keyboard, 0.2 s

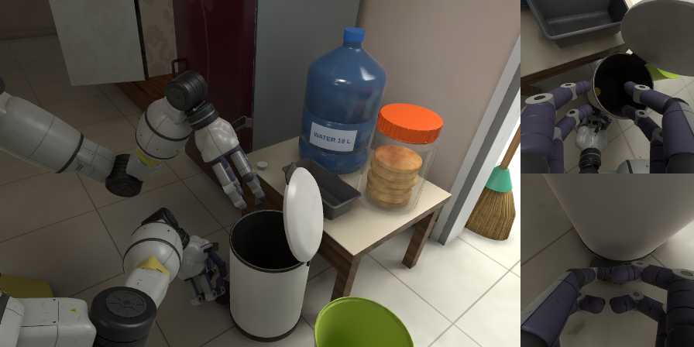R -82 1076 815, 57 82 -5, -10 0 -100, 0, tips 1 -5 233, 29 18 173, -29 18 173, -29 -18 173. L -5 669 852, 51 84 -17, 13 -27 -95, 70, tips 30 48 234, 29 -48 235, -29 -48 235, -29 48 235. Camera 1112, 3 58 82, 100 -5 0

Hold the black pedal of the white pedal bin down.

R> r7 w1 z5 thumb 0 1 0 L> a17 r16 w36 k2 e1 l1
